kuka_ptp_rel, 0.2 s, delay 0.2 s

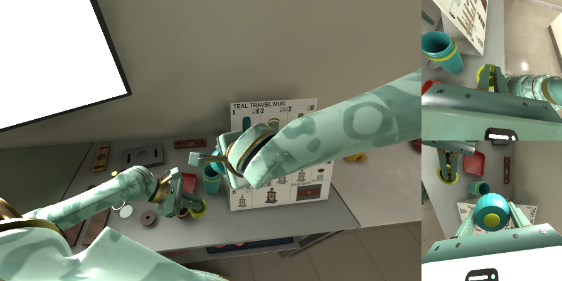R joints 121 2 -115 121 77 -62 -157, 367 93 323, 46 37 -81, 62 52 59, 68. L joints -15 47 -16 132 81 -60 158, 296 148 157, 29 -72 -64, -93 -37 0, 11. Torso joints 429. Base. Head 22 46. Camera 113 30 668, 65 26 -72, 37 -93 0

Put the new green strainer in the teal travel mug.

R: PTP_REL {A1 -0.05, A2 -0.02, A3 -0.02, A4 -0.07, A5 -0.01, A6 0.03, A7 -0.06}
R: GRIP(55.6)
L: PTP_REL {A1 8.53, A2 2.31, A3 0.05, A4 -3.28, A5 9.79, A6 -4.79, A7 0.20}
L: GRIP(0.0)
